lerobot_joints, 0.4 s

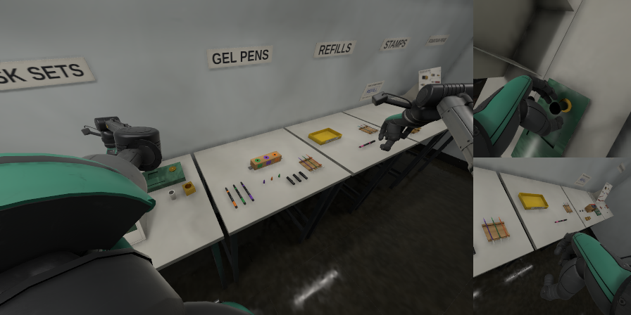R joints 81 -5 -21 26 14 -68 9, 728 -93 267, 0 -1 -100, 100 9 -1, 26, tips 16 19 107, 16 76 108, 6 43 75, -10 40 66, -22 39 60. L joints 70 40 96 45 -88 -93 124, 211 755 97, 29 18 -94, 81 48 34, 34, tips 16 -22 124, 24 -71 125, 6 -71 125, -10 -40 66, -22 -39 60. Torso joints 361. Base. Head 35 38. Camera 84 50 580, 63 45 -63, 57 -82 -2
{"right_j1.pos": 81.1, "right_j2.pos": -5.1, "right_j3.pos": -20.9, "right_j4.pos": 26.3, "right_j5.pos": 14.1, "right_j6.pos": -68.0, "right_j7.pos": 9.3, "right_grip.pos": 27, "right_thumb_x.pos": 15.9, "right_thumb_y.pos": 18.5, "right_thumb_z.pos": 106.7, "right_index_x.pos": 16.1, "right_index_y.pos": 76.0, "right_index_z.pos": 108.0, "right_middle_x.pos": 6.2, "right_middle_y.pos": 43.4, "right_middle_z.pos": 74.6, "right_ring_x.pos": -10.0, "right_ring_y.pos": 40.2, "right_ring_z.pos": 66.0, "right_little_x.pos": -21.5, "right_little_y.pos": 39.3, "right_little_z.pos": 59.6, "left_j1.pos": 70.1, "left_j2.pos": 40.5, "left_j3.pos": 96.4, "left_j4.pos": 45.5, "left_j5.pos": -87.5, "left_j6.pos": -93.4, "left_j7.pos": 123.8, "left_grip.pos": 36, "left_thumb_x.pos": 15.5, "left_thumb_y.pos": -21.8, "left_thumb_z.pos": 124.0, "left_index_x.pos": 23.9, "left_index_y.pos": -70.9, "left_index_z.pos": 125.2, "left_middle_x.pos": 6.4, "left_middle_y.pos": -71.1, "left_middle_z.pos": 125.2, "left_ring_x.pos": -10.3, "left_ring_y.pos": -40.3, "left_ring_z.pos": 65.6, "left_little_x.pos": -21.7, "left_little_y.pos": -38.9, "left_little_z.pos": 59.6, "t1.pos": 360.9, "forward.pos": 0.0, "left.pos": 0.0, "turn_left.pos": 0.0, "pan.pos": 35.0, "tilt.pos": 37.6}

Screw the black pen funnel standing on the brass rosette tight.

{"right_j1.pos": 81.2, "right_j2.pos": -5.1, "right_j3.pos": -20.9, "right_j4.pos": 26.2, "right_j5.pos": 14.1, "right_j6.pos": -68.0, "right_j7.pos": 9.2, "right_grip.pos": 28, "right_thumb_x.pos": 16.0, "right_thumb_y.pos": 18.4, "right_thumb_z.pos": 106.8, "right_index_x.pos": 15.8, "right_index_y.pos": 76.1, "right_index_z.pos": 108.0, "right_middle_x.pos": 6.2, "right_middle_y.pos": 43.1, "right_middle_z.pos": 74.1, "right_ring_x.pos": -10.1, "right_ring_y.pos": 40.3, "right_ring_z.pos": 65.6, "right_little_x.pos": -21.3, "right_little_y.pos": 39.3, "right_little_z.pos": 59.7, "left_j1.pos": 71.3, "left_j2.pos": 47.1, "left_j3.pos": 100.0, "left_j4.pos": 35.9, "left_j5.pos": -83.6, "left_j6.pos": -97.8, "left_j7.pos": 161.3, "left_grip.pos": 24, "left_thumb_x.pos": 14.5, "left_thumb_y.pos": -25.7, "left_thumb_z.pos": 124.0, "left_index_x.pos": 23.9, "left_index_y.pos": -64.4, "left_index_z.pos": 125.2, "left_middle_x.pos": 6.4, "left_middle_y.pos": -62.8, "left_middle_z.pos": 125.2, "left_ring_x.pos": -10.4, "left_ring_y.pos": -40.2, "left_ring_z.pos": 65.7, "left_little_x.pos": -21.1, "left_little_y.pos": -39.0, "left_little_z.pos": 59.0, "t1.pos": 360.9, "forward.pos": 0.0, "left.pos": 0.0, "turn_left.pos": 0.0, "pan.pos": 35.0, "tilt.pos": 37.5}
